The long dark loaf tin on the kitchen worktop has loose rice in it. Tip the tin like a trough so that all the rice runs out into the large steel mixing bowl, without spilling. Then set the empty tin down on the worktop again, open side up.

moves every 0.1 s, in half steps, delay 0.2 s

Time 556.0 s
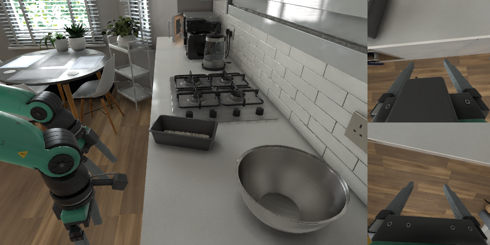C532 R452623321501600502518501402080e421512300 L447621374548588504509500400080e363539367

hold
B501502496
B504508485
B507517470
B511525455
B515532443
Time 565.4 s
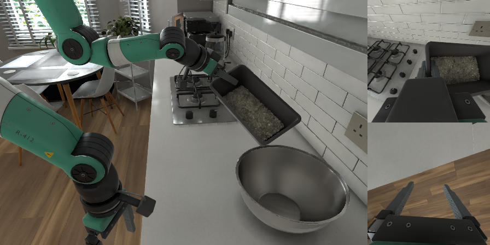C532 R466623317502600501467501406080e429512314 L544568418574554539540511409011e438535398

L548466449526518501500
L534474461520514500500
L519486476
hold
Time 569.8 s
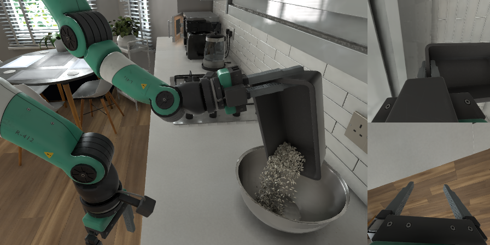C532 R466623317502600501467501406080e429512314 L555539349597476498524597493010e449525377

L477500486511512489500
L486500495507506493500
L496498498
hold
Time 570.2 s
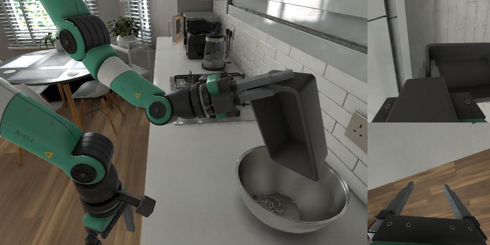C532 R466623317502600501467502406080e429512314 L550539346594469486531595498010e447528380

L502496500502500498500
hold
hold
hold
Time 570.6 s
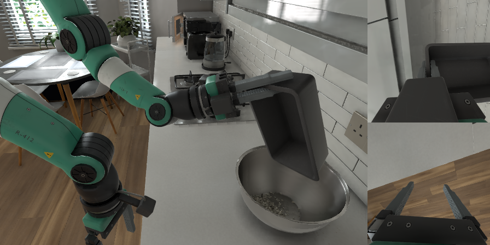C532 R466623317502600501467501406080e429512314 L550539346594468485532595499010e447527380

L500498500
hold
L508496505498496502500
L519496512491488507500
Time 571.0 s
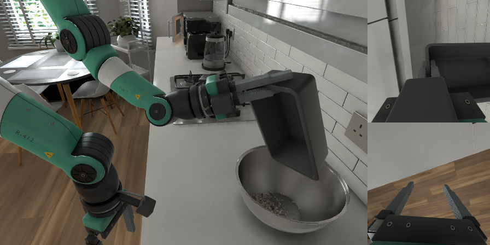C532 R466623317502600501467501406080e429512314 L550540346594468485532595499010e447527380

L532494523485480512500
L541494532478476516500
L542498543474474517500
L539502550472472517500
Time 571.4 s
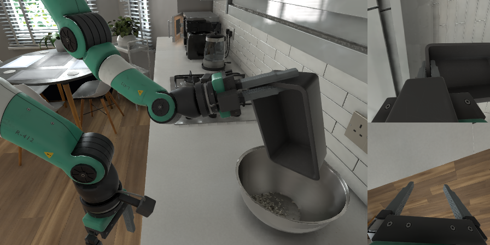C532 R466623317502600501467501406080e429512314 L555539349597475498525597494010e449525378

L534506558470470517500
L530508561470472517500
L524512563468474517500
L517514564466476517500
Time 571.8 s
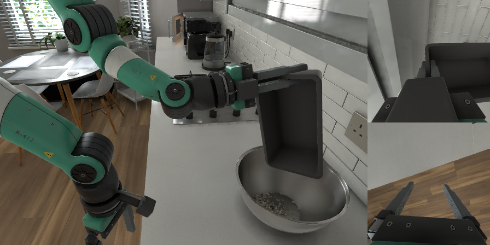C532 R466623317502600501467501406080e429512314 L561540358598487517516597481010e453522375

L512518562462480514500
L508520559460482514500
L502522555460484514500
L501520552460486514500
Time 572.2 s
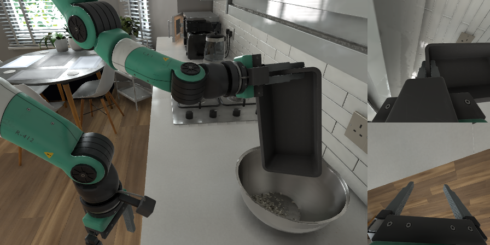C532 R466623317502600501467502406080e429512314 L564545371594506533509591459010e455521377

L498522556459486510500
L496524558459484508500
L494524562459482506500
L489526565459480504500
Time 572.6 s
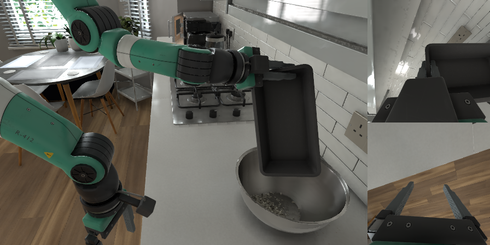C532 R466623317502600501467502406080e429512314 L564549381590523537506578437010e454524381

L485526567458478500500
L483528567458478498500
L479530566458480498500
L475530566458480498500
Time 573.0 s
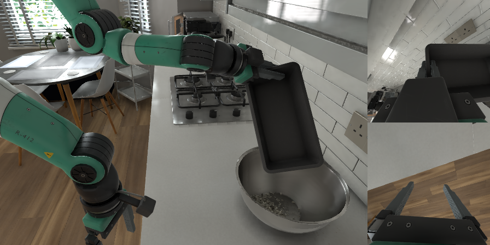C532 R466623317502600501467502406080e429512314 L562554393584535541514559421010e452526386

L467530563456480497500
L461530562456480495500
L453534563458480496500
L447536567460478496500
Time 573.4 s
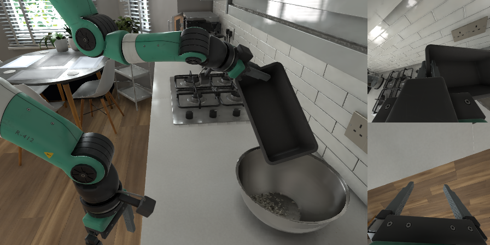C532 R466623317502600501467502406080e429512314 L556560404580545540525536410010e448530392

L439540566460478496500
L431542563460476494500
L421548562460476494500
L415550561462474494500
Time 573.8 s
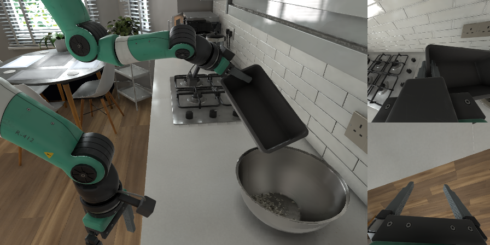C532 R466623317502600501467502406080e429512314 L545567417575553538538512408010e438534398

L407554559462472496500
L402558556466470496500
L398564552468468497500
L396566547470468497500
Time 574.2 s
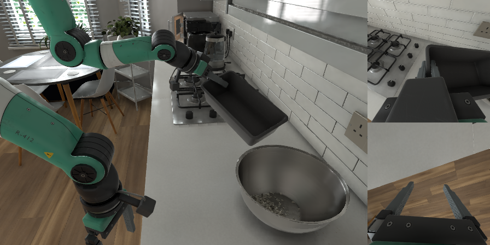C532 R466623317502600501467502406080e429512314 L531576427571560537551492415010e428537401

L395568543472466497500
L395570539476466499500
L394572535478464502500
L394574531478464502500
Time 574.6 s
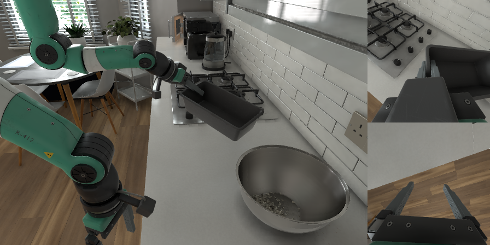C532 R466623317502600501467502406080e429512314 L512588436564566540568477430010e415539401

L395576527478464502500
L395580525479462504500
L401582522481462504500
L412584517486462503500
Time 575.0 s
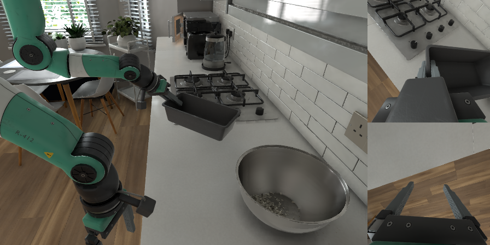C532 R466623317502600501467501406080e429512314 L493603442552572545582471451010e405539399

L432582513492470499500
L455578509500480496500
L475566505505490494500
L488552501
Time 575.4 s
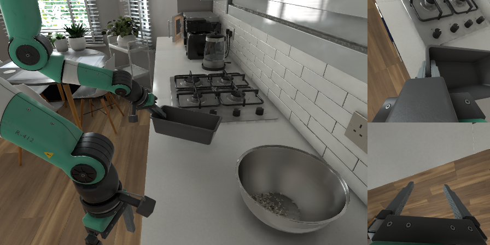C532 R466623317502600501467501406080e429512314 L477618446540577550591471472010e403538397

L496538498500500496500
L500526498
L500516498
hold
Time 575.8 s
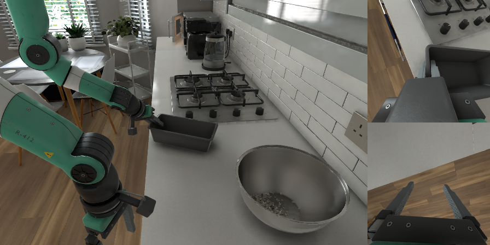C532 R466623317502600501467501406080e429512314 L475628446540574553591469474010e408539399

hold
L500504500
hold
hold
L500500500500500500500
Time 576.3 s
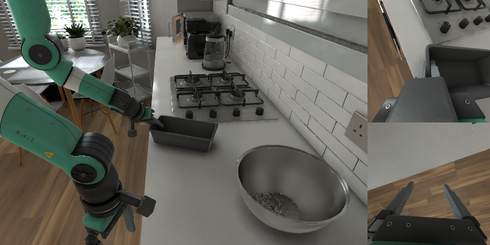C532 R466623317502600501467501406080e429512314 L475629446541574553591469473010e410539400

hold
hold
hold
L500498500498500500525
L500500500500500500500
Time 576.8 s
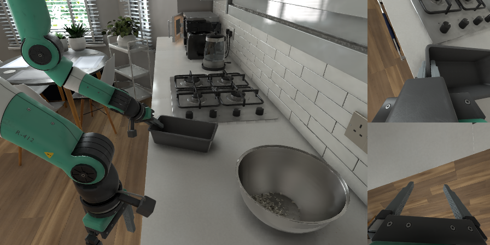C532 R466623317502600501467501406080e429512314 L475629446541574553591468473010e410539400

hold
hold
L500500500500500500512
L496492496
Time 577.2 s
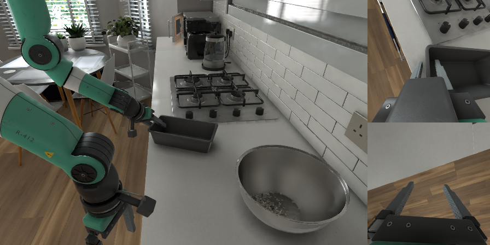C532 R466623317502600501467501406080e429512314 L475629446541574554591469473035e410539400

L490482485498500500500
L479466472496504500500
L472450461496506498500
L467436452497506494500
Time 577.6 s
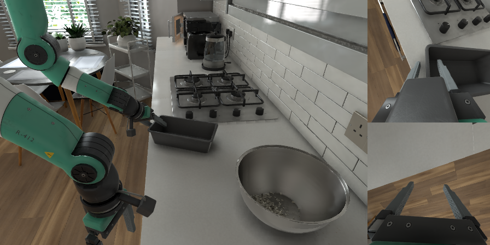C532 R466623317502600501467501406080e429512314 L474627444541574553591468473045e407539399

L463428446497506492535
L463426446497506492500
L465428450497508494500
L470438457499506494500
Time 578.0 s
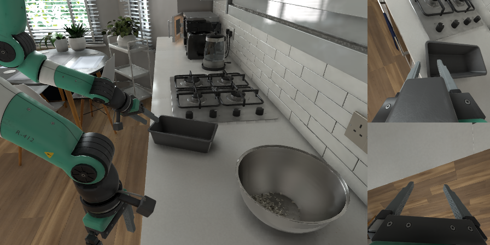C532 R466623317502600501467501406080e429512314 L468615435546574549589465471050e392536397

L475450465499504494500
L484468476
L491484489498502498500
hold
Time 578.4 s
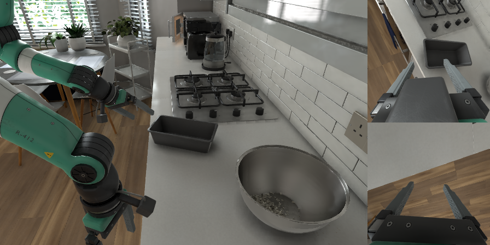C532 R466623317502600501467502406080e429512314 L462604428550573546586461468080e379531404

hold
hold
hold
hold
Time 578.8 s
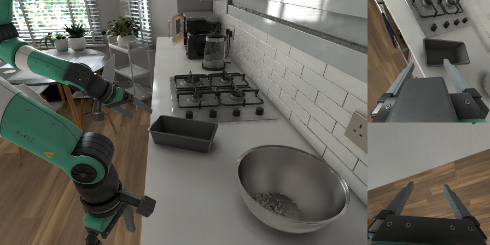C532 R466623317502600501467501406080e429512314 L462603427551573546586460468080e377530406

hold
hold
hold
hold
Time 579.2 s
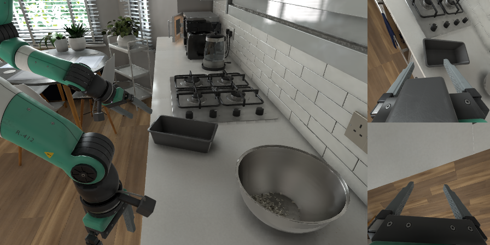C532 R466623317502600501467501406080e429512314 L462603427551573546586460468080e377530406

hold
hold
hold
hold
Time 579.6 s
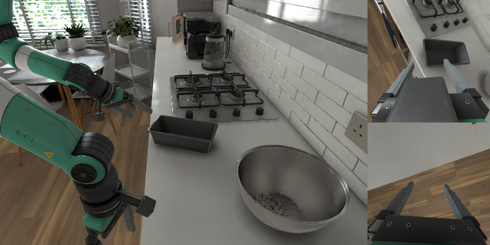C532 R466623317502600501467501406080e429512314 L462603427551573546586460468080e377530406

done
